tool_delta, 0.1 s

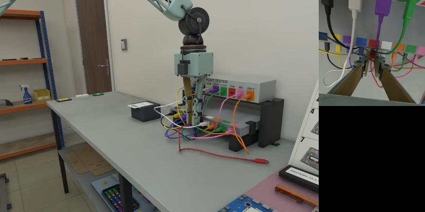R 117 252 783, 0 100 0, 59 0 -81, 15. Camera 343, -1 25 97, 100 4 0

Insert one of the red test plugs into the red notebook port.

R502500500500500500485
